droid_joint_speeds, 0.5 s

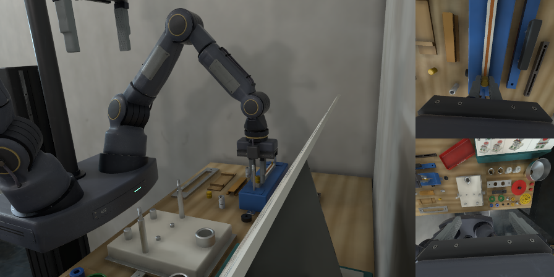R joints -36 5 -8 75 -18 108 23, 360 -182 478, 0 0 -100, 0 -100 0, 110. L joints -13 43 -22 95 -8 43 92, 499 230 80, 0 0 -100, 100 -1 0, 17. Torso joints 552. Base. Camera 764 -595 445, -44 86 -26, 90 44 -7

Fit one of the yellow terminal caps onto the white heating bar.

[0.00, 0.00, 0.00, 0.00, 0.00, 0.00, 0.00, 0.00, 0.00, 0.00, 0.00, 0.00, 0.00, 0.00, 0.00, 0.69, 0.000, 0.000, 0.000, 0.000]
